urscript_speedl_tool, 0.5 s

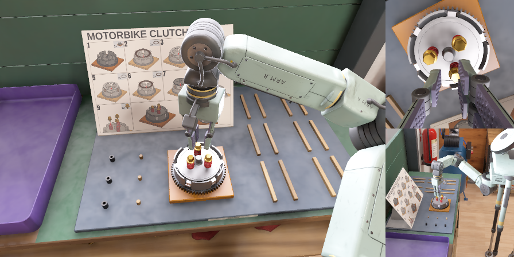R 18 458 403, 0 100 0, -94 0 33, 21. Camera 590, 0 72 69, 100 0 0

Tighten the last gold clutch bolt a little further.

speedl(in_tool([-0.010, 0.013, 0.007, 0.00, 0.00, -1.35]), a=5)
rq_move(210)
